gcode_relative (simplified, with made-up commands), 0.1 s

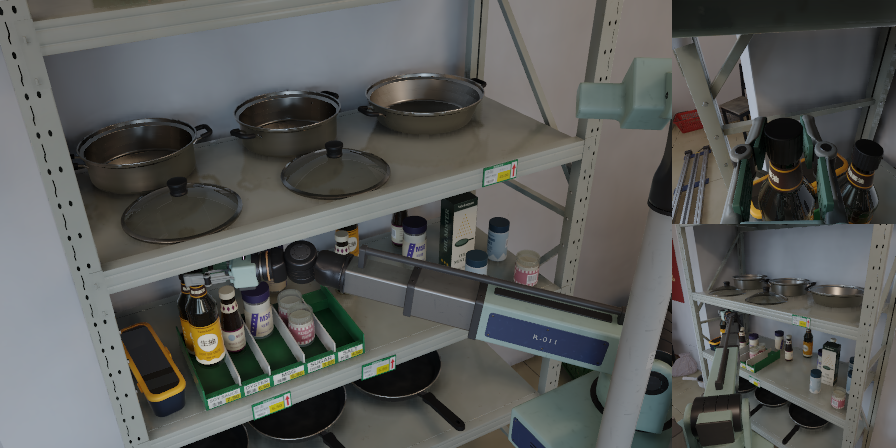R 616 692 309, 37 93 -2, 93 -37 0, 32. Base. Camera -533 889 1075, 78 -36 -51, -44 -89 -5

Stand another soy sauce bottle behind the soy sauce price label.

G91 G1 X4.6 Y0.7 Z-0.2 A0.0 B0.0 C0.6 S0.4
